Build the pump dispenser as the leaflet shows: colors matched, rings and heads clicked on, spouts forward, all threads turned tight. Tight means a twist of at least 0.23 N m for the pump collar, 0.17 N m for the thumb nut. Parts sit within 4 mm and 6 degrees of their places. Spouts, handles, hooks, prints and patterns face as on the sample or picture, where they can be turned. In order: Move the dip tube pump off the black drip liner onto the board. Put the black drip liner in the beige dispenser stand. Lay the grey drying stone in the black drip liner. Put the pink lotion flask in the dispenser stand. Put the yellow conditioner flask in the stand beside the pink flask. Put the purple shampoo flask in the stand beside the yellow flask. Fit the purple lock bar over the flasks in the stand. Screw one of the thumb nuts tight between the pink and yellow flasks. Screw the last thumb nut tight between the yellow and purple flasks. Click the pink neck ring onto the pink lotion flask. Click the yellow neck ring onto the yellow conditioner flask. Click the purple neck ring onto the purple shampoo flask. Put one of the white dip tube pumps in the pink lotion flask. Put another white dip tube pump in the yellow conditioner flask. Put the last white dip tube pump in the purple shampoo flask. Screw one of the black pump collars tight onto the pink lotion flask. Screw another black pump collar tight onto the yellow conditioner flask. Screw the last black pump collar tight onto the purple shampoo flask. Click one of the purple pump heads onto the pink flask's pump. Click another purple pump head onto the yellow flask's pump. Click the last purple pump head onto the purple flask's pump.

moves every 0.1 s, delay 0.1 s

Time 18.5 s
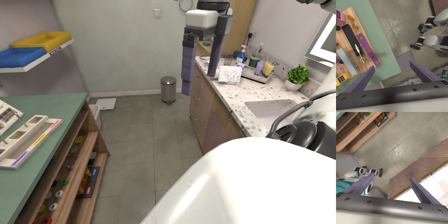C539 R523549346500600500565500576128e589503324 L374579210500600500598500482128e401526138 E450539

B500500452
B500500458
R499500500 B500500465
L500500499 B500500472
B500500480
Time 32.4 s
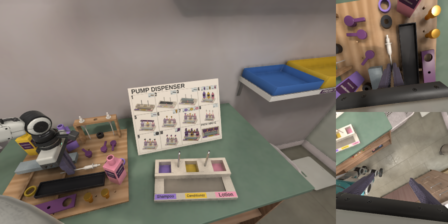C538 R617549236500600500590500456128e611502164 L401636332500600500525500403009e368545268 E526538

L505475490
L511480479499501502500
L516486469499502503500e498503483
L518491465499501503500e498504482
L518496466499501502500e499501486
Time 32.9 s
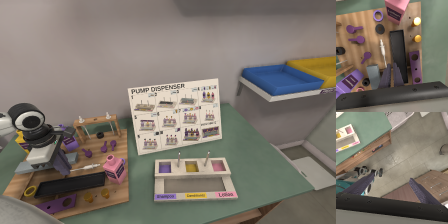C538 R617549236500600500590500456128e611503164 L408626319496600500524501403009e367546260 E526538

L513503475e499498491
L508507484499501501500e500500497
L503506493
L501502498499500500500
hold
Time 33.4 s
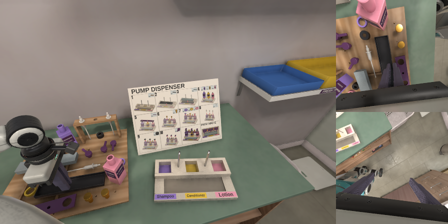C538 R617549236500600500590500456128e611502164 L412627312494600499522501403009e366546258 E526538

hold
L500505500
L500511500
L500516501
L500517501
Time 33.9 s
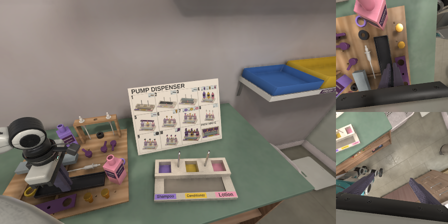C538 R617549236500600500590500456128e611502164 L412630312494600499523500403009e366545259 E526538

L500515501
L500511500
L500506500
L500502500500499500500
hold
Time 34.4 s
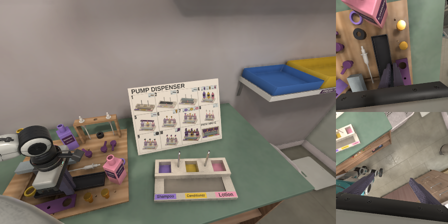C538 R617549236500600500590500456128e611503164 L412636312494600498523500403009e367544262 E526538

hold
L500499500500500500491
hold
hold
hold
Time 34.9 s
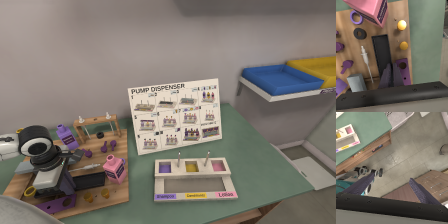C538 R617549236500600500590500456128e611502164 L412636312494600498523500403002e367544262 E526538

hold
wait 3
L500490500e500505494
L499478501
L498464504501501499500
L495454507
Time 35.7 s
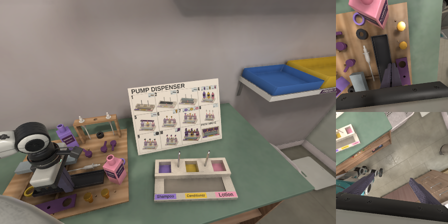C538 R617549236500600500590500456128e611502164 L411627313495600499523500403002e366546258 E526538

L493448512500502500500e500504498
L491449516499502500500e501505508
L494457518
L501466517500501500500
L516474516500502500500
